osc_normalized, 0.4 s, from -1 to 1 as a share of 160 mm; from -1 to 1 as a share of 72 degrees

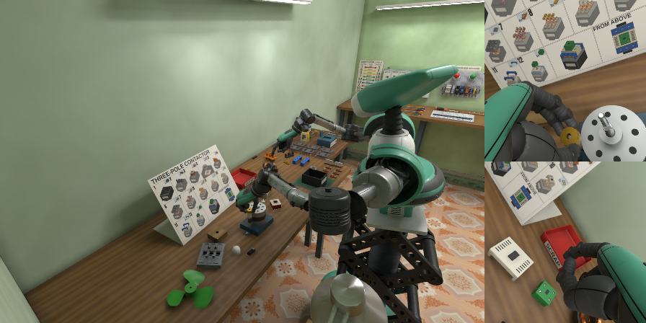R 492 -168 999, 0 -1 -100, 94 34 0, 0, tips 33 78 94, 29 110 121, 5 40 64, -10 37 58, -22 37 55. L 507 232 916, -3 -20 -98, -99 -12 6, 15, tips 15 -31 124, 25 -61 125, 6 -61 124, -10 -43 56, -22 -42 51. Base. Camera 112 1028 1578, 42 -79 -44, -89 -45 -4

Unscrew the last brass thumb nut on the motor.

[0.000, 0.000, 0.000, 0.000, 0.000, 0.000, 1.00, 0.000, 0.000, 0.000, 0.000, 0.000, 0.000, 0.000, 0.000, 0.000, 0.000, 0.000, 0.000, 0.000, 0.000, 0.000, 0.003, 0.000, 0.000, 0.022, 0.117, 0.616, 0.98, -0.010, 0.034, 0.014, 0.005, -0.018, 0.009, -0.003, -0.026, 0.013, 0.000, 0.000, 0.000, 0.000, 0.000, 0.000, 0.000, 0.000, 0.000]
